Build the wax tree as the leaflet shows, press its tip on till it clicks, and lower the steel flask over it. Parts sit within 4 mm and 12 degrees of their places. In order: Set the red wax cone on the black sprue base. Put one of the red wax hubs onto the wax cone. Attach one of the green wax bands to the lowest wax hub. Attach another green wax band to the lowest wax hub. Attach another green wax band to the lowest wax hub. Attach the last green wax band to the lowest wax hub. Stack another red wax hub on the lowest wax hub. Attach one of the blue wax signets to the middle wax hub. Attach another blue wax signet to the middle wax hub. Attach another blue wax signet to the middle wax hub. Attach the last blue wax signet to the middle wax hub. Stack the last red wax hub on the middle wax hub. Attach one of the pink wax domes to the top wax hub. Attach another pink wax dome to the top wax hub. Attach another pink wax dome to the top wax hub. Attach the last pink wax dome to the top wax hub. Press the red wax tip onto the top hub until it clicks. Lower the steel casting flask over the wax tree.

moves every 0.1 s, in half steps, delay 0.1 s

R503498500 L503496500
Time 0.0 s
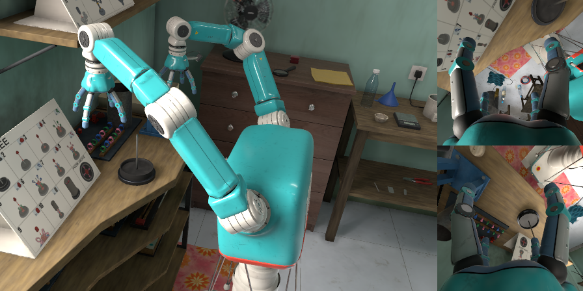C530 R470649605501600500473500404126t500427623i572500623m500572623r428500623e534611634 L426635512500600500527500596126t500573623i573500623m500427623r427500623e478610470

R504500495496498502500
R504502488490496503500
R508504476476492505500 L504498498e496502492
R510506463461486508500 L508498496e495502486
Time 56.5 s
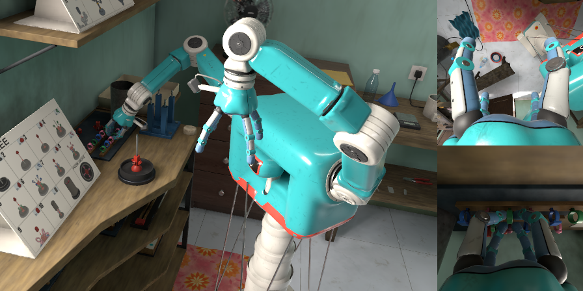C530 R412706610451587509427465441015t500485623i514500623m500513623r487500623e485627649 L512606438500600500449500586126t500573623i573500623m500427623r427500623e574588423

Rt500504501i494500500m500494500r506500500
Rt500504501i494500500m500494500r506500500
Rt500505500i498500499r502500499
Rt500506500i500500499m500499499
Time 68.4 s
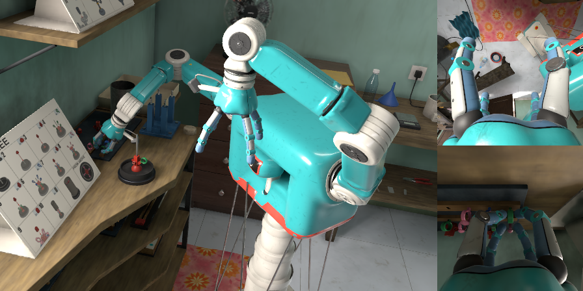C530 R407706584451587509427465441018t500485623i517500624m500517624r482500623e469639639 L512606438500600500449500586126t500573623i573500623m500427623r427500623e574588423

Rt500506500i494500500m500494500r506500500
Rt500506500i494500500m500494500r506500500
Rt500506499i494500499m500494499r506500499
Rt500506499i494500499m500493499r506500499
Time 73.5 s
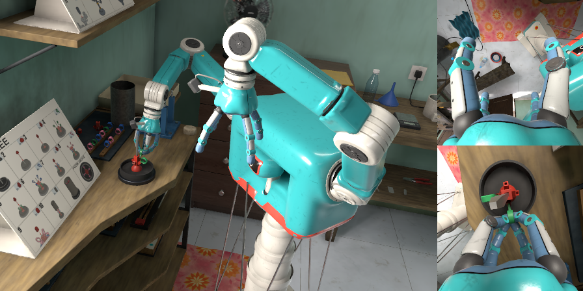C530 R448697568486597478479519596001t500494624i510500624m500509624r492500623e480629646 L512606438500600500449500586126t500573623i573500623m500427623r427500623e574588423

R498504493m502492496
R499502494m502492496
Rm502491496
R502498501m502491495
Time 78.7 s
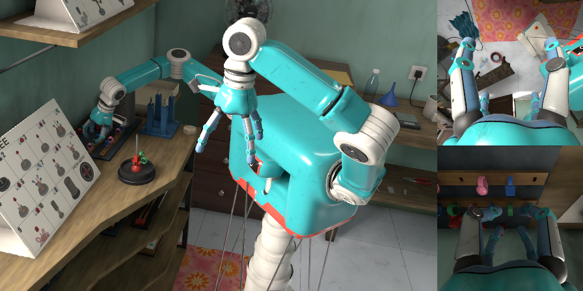C530 R398701595465593507422475442038t500475623i526500623m500526623r474500623e469638639 L512606438500600500449500586126t500573623i573500623m500427623r427500623e574588423

R492522501t500505500i495500500m500495500r504500500
R494516501t500505500i495500500m500495500r504500500
R497508500t500505500i495500500m500495500r504500500
R500502500t500505500i495500500m500495500r504500500
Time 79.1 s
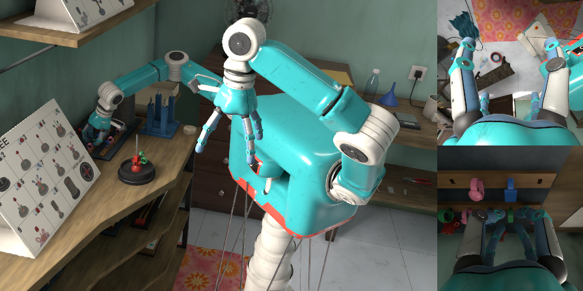C530 R396706595465593507422475442024t500482623i519500623m500519623r479500623e468640638 L512606438500600500449500586126t500573623i573500623m500427623r427500623e574588423

Rt500505500i495500500m500495500r504500500
R502498501t500505500i494500500m500495500r504500500
Rt500505500i494500500m500494500r505500500
Rt500505500i494500500m500494500r505500500
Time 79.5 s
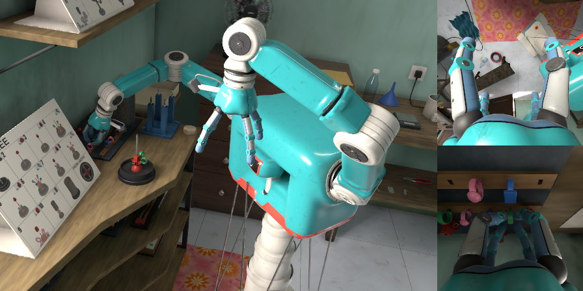C530 R396706595465593507422475442013t500488623i513500624m500514624r484500623e468641638 L512606438500600500449500586126t500573623i573500623m500427623r427500623e574588423

Rt500505500i494500500m500494500r505500500
Rt500505500i494500499m500494499r505500500
Ri494500499r505500500
Rt500500499i499500499m500499499r505500500
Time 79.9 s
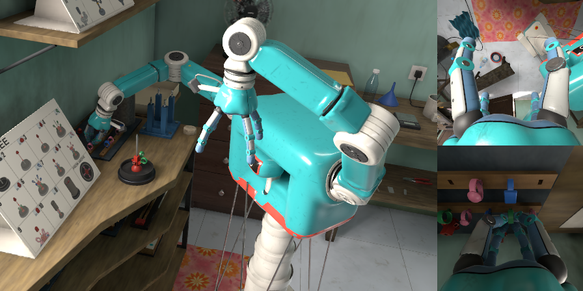C530 R396706595465593507422475442005t500492624i509500624m500510624r489500623e468641638 L512606438500600500449500586126t500573623i573500623m500427623r427500623e574588423

Rr505500500
Rt500504498i494500497m500494497r503500498
Rt500508497i488500495m500489495r507500496
Rt500508497i488500494m500489495r507500495
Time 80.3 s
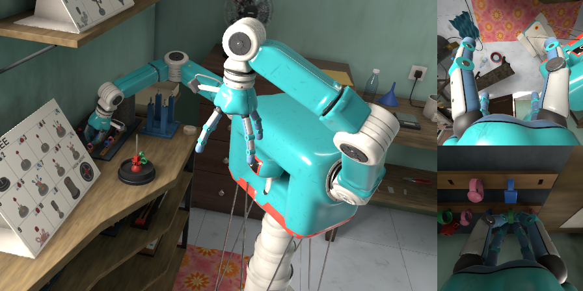C530 R396706595465593507422475442004t500492623i509500624m500509624r491500623e468640638 L512606438500600500449500586126t500573623i573500623m500427623r427500623e574588423

Rr508500495
R502496501
R502486501
R503474500498500499500
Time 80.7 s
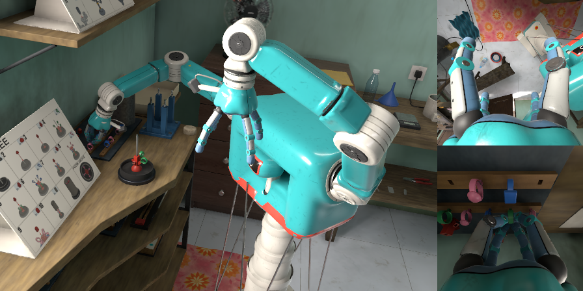C530 R396706595465594507422475442003t500492623i508500624m500509624r491500623e468640638 L512606438500600500449500586126t500573623i573500623m500427623r427500623e574588423

R513470490496502492500
R528470476490506483500
R546468459486510469500
R560466447481514458500
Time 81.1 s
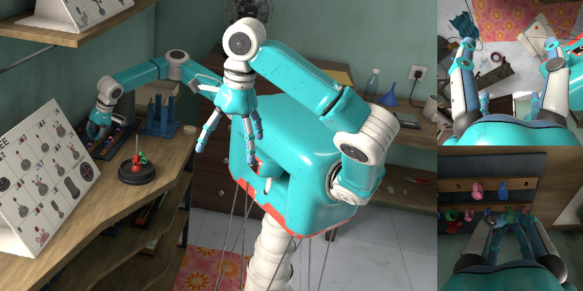C530 R402699590478598502417482448003t500493623i508500624m500509624r491500623e467639637 L512606438500600500449500586126t500573623i573500623m500427623r427500623e574588423

R571468436480518450500
R580474430482518447500
R582482431484516451500
R577488438486514455500
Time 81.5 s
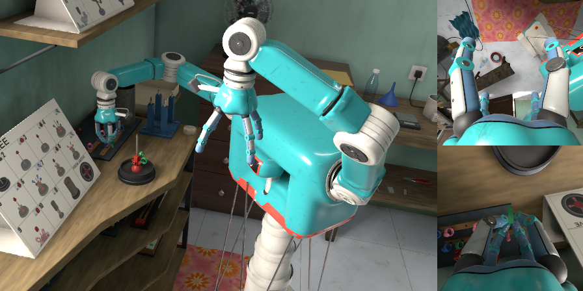C530 R420694574515598488409509460003t500493623i508500624m500509624r491500623e463641632 L512606438500600500449500586126t500573623i573500623m500427623r427500623e574588423

R566494449490512463500
R550498460492508471500
R535504474494504481500
R522508487497504490500
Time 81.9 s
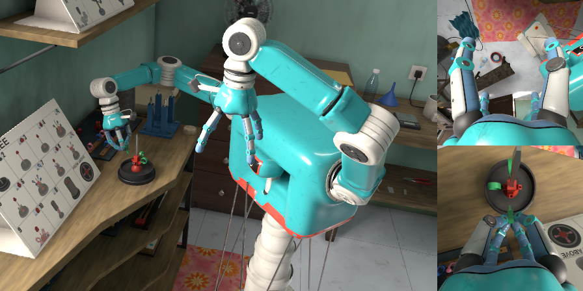C530 R431694565534592481410526465003t500493623i508500624m500509624r491500623e461643630 L512606438500600500449500586126t500573623i573500623m500427623r427500623e574588423

R512506494
Rm501490495r507500496
Rm501490495
Rm501490495
Rm501490495
Rm501490495
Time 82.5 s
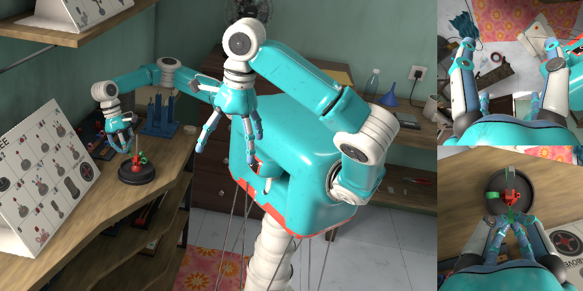C530 R433695564536591480410528466003t500493623i508500624m500509624r491500623e461644629 L512606438500600500449500586126t500573623i573500623m500427623r427500623e574588423

Rm501490495
Rm501490495
Rm502490495
Rm502490495
R502498501m502490495
R502502501m502490495
R500506500500500497500m502490495
R501506498m502490495
R503504500m502490495
R506502499m502490495
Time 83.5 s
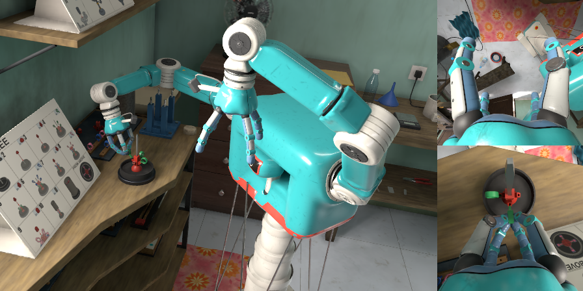C530 R433697564537591480411529466003t500493623i508500624m500509624r491500623e460645629 L512606438500600500449500586126t500573623i573500623m500427623r427500623e574588423

R506500499m502490495
R506502499m502490495
R507504498m502490495
R510506497m502490495
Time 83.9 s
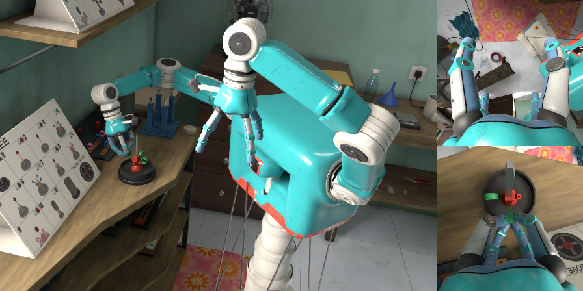C530 R434698563537591480411529466003t500493623i508500624m500509624r491500623e461645629 L512606438500600500449500586126t500573623i573500623m500427623r427500623e574588423

R510506497m502490495
Rm502490495
Rm502490495
Rm502489495
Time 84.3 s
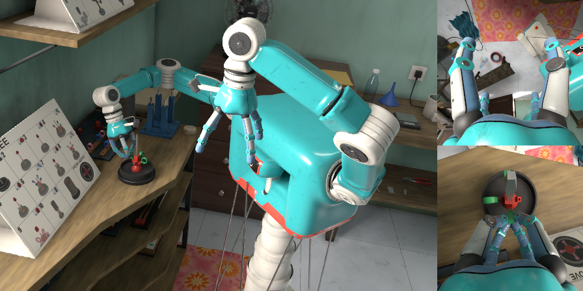C530 R435699563537591480411529466003t500493623i508500624m500509624r491500623e461645630 L512606438500600500449500586126t500573623i573500623m500427623r427500623e574588423

Rm502489495
Rm502489495
Rm502489494
Rt501506497m502489494
Rt501506497m502489494r506500497
Rt500504498i494500497m501494497r504500498
Rt500501500i499500500m500499500r501500500
Rt500499500i501500500m500501500r499500500
Rt500497500i503500500m500502500r497500500
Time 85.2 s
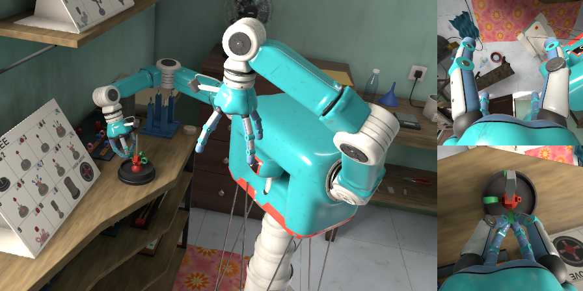C530 R435699563537591480411529466003t500493624i509500624m500510624r491500623e461645630 L512606438500600500449500586126t500573623i573500623m500427623r427500623e574588423

Rt500496499i504500499m500503499r496500499
Rt500492500i507500500m500507499r493500500
Rt500489500i513500499m500511499r490500500
Ri509500500m500509500r492500501
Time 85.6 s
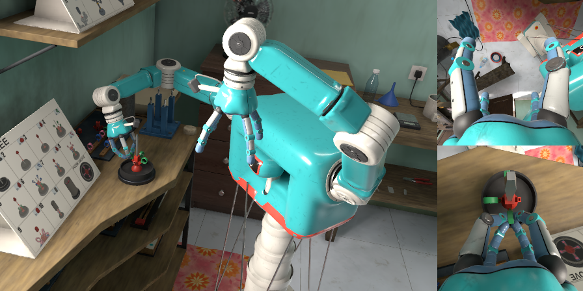C530 R435699563537591480411529466014t500486623i514500623m500514624r486500623e461645630 L512606438500600500449500586126t500573623i573500623m500427623r427500623e574588423

Ri505500500m500505500
hold
hold
hold
R496486505t500493500i507500500m500507500r493500500
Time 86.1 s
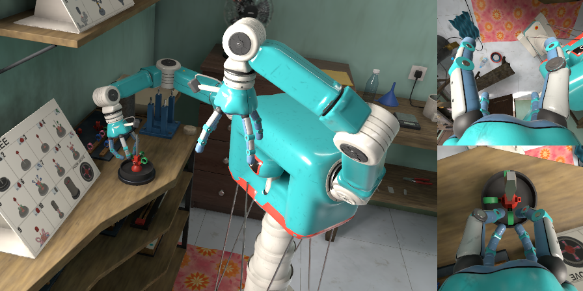C530 R435699563537591480411529466028t500479623i521500623m500521623r479500623e461645630 L512606438500600500449500586126t500573623i573500623m500427623r427500623e574588423

R491474508
R480468520502498507500
R468468536504496515500
R454472558506492525500
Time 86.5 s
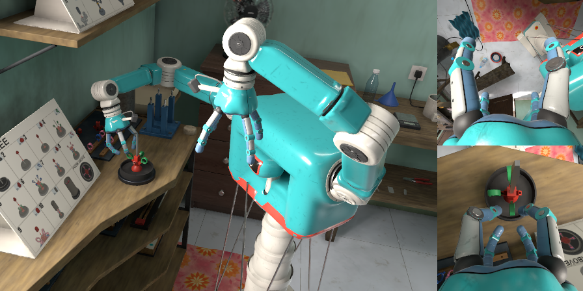C530 R431694566534592481410526465041t500472623i527500623m500527623r473500623e461644630 L512606438500600500449500586126t500573623i573500623m500427623r427500623e574588423

R444478575508490533500
R443490590510488537500
R448502599511486538500
R453508602513486540500
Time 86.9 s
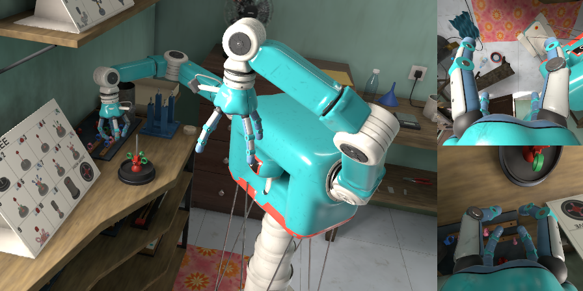C530 R417692586508599490410503457042t500472623i528500623m500528623r473500623e468638638 L512606438500600500449500586126t500573623i573500623m500427623r427500623e574588423

R458512603514486541500
R463518602516486539500
R467522600516488539500
R472520591515490534500
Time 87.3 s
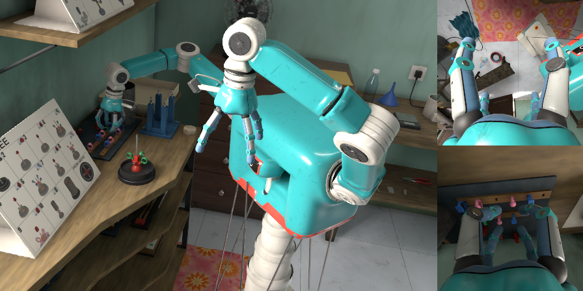C530 R408696609479598501417482448042t500472623i528500623m500528623r473500623e480631647 L512606438500600500449500586126t500573623i573500623m500427623r427500623e574588423

R478516573512492527500
R482516547507494518500
R489514524504496508500
R494506511502500504500
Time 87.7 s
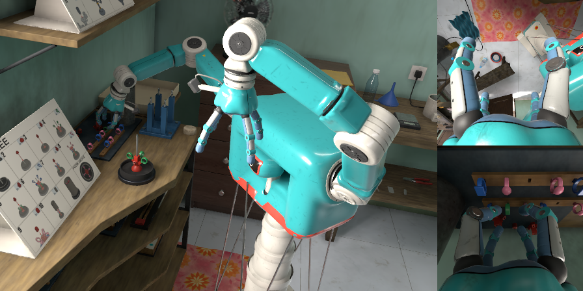C530 R403700621465594506423475442042t500472623i528500623m500528623r473500623e484628649 L512606438500600500449500586126t500573623i573500623m500427623r427500623e574588423

R500502503
hold
hold
hold
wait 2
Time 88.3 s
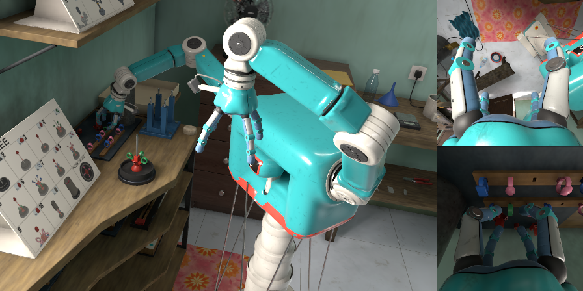C530 R403700621465593506422474442042t500472623i528500623m500528623r473500623e484628649 L512606438500600500449500586126t500573623i573500623m500427623r427500623e574588423

R497504500t500506500i495500500m500494500r506500500
R493512502
R490520503t500506500i495500500m500494500r506500500
R490522503t500506500i495500500m500494500r506500500
R494518501t500506500i495500500m500494500r506500500
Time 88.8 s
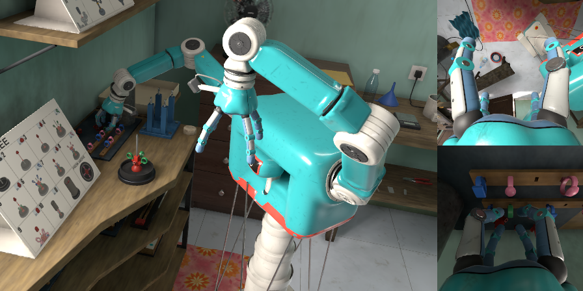C530 R402704622465593506422474442030t500479623i523500623m500522624r478500623e482631648 L512606438500600500449500586126t500573623i573500623m500427623r427500623e574588423

R497508500t500506500i495500500m500494500r506500500
R499502502t500506500i494500500m500494500r506500500
Rt500506500i494500500m500494500r506500500
R502498501t500506500i494500500m500493500r506500500
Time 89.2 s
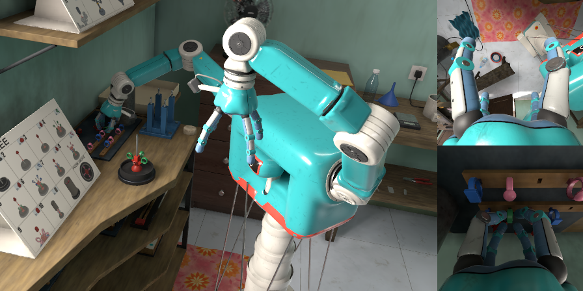C530 R401706622465593506422474442016t500486624i517500624m500515624r485500624e481632648 L512606438500600500449500586126t500573623i573500623m500427623r427500623e574588423

Rt500506499i494500499m500493499r506500499
Rt500506499i494500499m500493499r507500499
Rt500505500i494500500m500493500r506500500
Rt500499500i499500500m500499500r506500500
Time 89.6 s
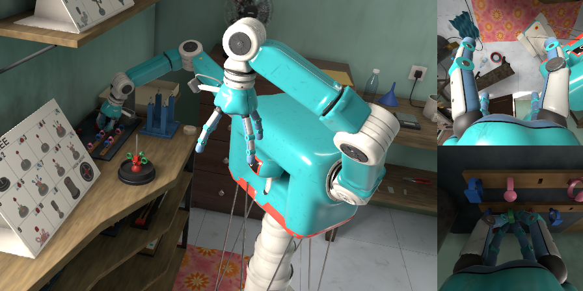C530 R401706622465593506422474442003t500492623i511500623m500509624r491500624e481632648 L512606438500600500449500586126t500573623i573500623m500427623r427500623e574588423

Rt500502499i497500498m500495497r503500498
Rt500506496i492500495m500490493r508500494
Rt500507496i490500495m500489494r509500494
Rr508500495
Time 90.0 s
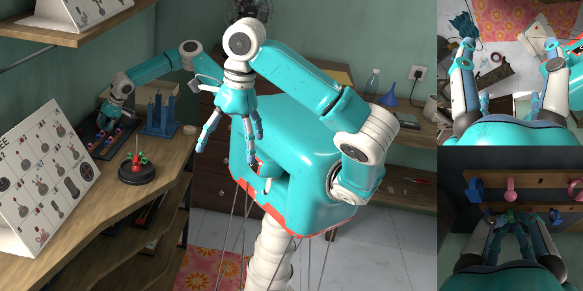C530 R401706622465593506422474442001t500493623i511500623m500508624r493500623e481632648 L512606438500600500449500586126t500573623i573500623m500427623r427500623e574588423

hold
hold
R502486501
R504474498501498498500
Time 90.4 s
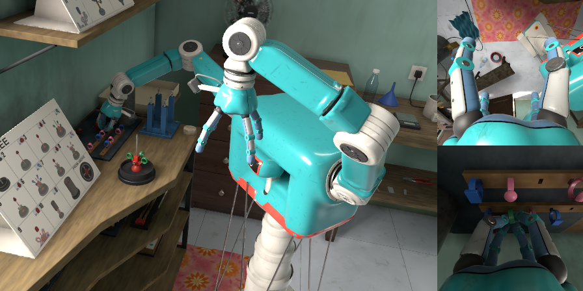C530 R401706622465593506422474442001t500494623i510500623m500508624r493500623e481632648 L512606438500600500449500586126t500573623i573500623m500427623r427500623e574588423

R512466487505492496500
R522464471509486492500
R533460450514478485500
R543460430518470479500
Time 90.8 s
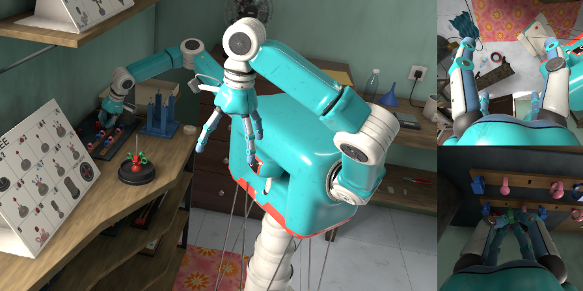C530 R405698615470595509428483433001t500494622i510500623m500508624r493500623e481630648 L512606438500600500449500586126t500573623i573500623m500427623r427500623e574588423

R544466411521464476500
R540474400520460473500e443530460
R533484390518462473500
R525492384516464475500
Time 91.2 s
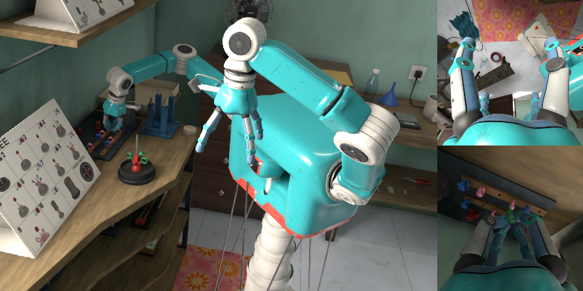C530 R413693597483597516446504416001t500494622i510500623m500508624r493500623e474634643 L512606438500600500449500586126t500573623i573500623m500427623r427500623e574588423

R525498384514464475500
R526498385512464474500
R530498387512464471500e441522398
R537498390510462470500e455494396 Le501496498
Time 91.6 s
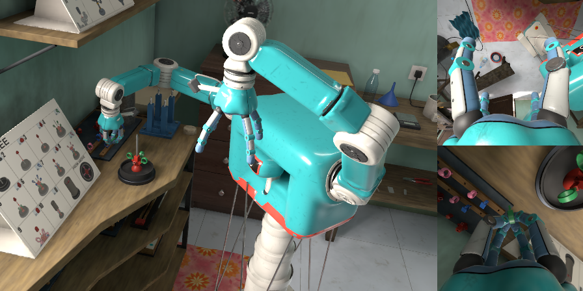C530 R420693568500597524478524405001t500494622i510500623m500508624r493500623e455644619 L512606438500600500449500586126t500573623i573500623m500427623r427500623e574587423

R551498406508460469500t500504498m501489494e470474410 Le500500500
R562500424507460468500e482470424
R560502447504466471500e491472446
R551504466502474477500e494482461
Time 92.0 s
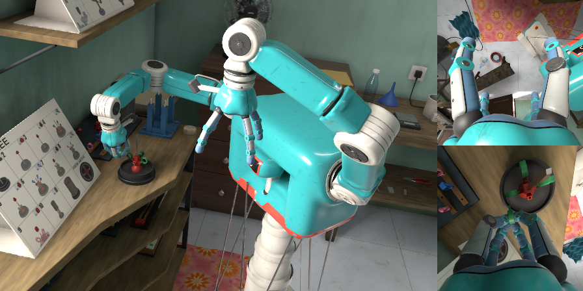C530 R432693551514594532512530405001t500494623i510500623m500508624r493500623e450638601 L512606438500600500449500586126t500573623i573500623m500427623r427500623e574588423

R538506483502484484500e497492478
R524510495500492490500e497504490
R510508500e500502500
Re500500500
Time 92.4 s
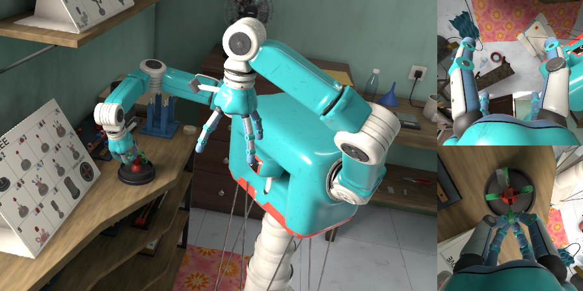C530 R438695548520592534522529407001t500494623i510500623m500508624r493500623e450637599 L512606438500600500449500586126t500573623i573500623m500427623r427500623e574588423

R502496501500500500500
hold
hold
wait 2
R502500501
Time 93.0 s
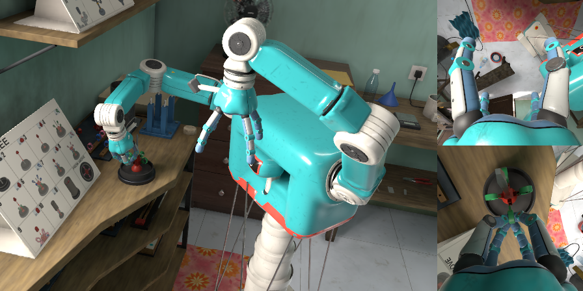C530 R438695548520592534522529407001t500494623i510500623m500508624r493500623e450637599 L512606438500600500449500586126t500573623i573500623m500427623r427500623e574588423

R504504501
R504506501i491501495m501489494r507501497
R503504502
R502502504
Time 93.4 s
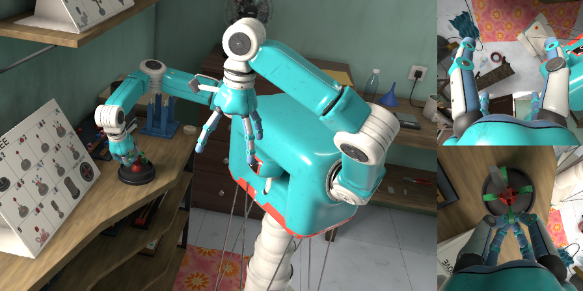C530 R438697548520592534522529407001t500494623i510500623m500508624r493500623e450638599 L512606438500600500449500586126t500573623i573500623m500427623r427500623e574588423

R502502504
R504502505
R504504508
R504504508
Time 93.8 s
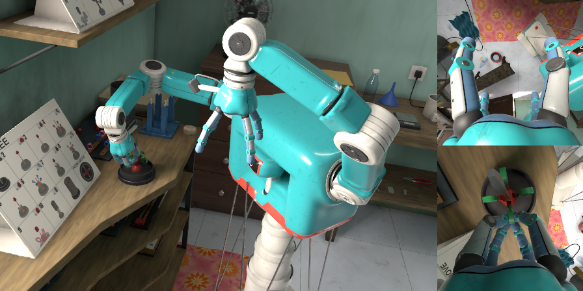C530 R439698550520592534522529407001t500494623i510500623m500508624r493500623e450638600 L512606438500600500449500586126t500573623i573500623m500427623r427500623e574588423

R504504508i491501495m501489494r507501496
R504502505i491501495m501489494r507501496
R502500504i491501495m501489494r507501496
Ri491501495m501489494r507501496
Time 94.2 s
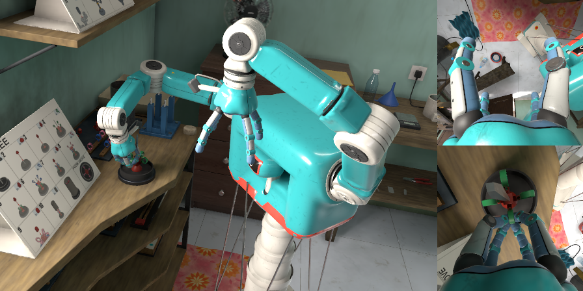C530 R439699551520592534522529407001t500494623i510500623m500508624r493500623e450639601 L512606438500600500449500586126t500573623i573500623m500427623r427500623e574588423

Ri491501495m501489494r507501496
Ri491501495m501489494r507501496
Ri491501495m501489494r507501496
Ri491501495m501489494r507501496
Rt500502499i494500498m501493497r504500498
Rt500501500i499500500m500499500r501500500
Rt500499500i501500500m500501500r499500500
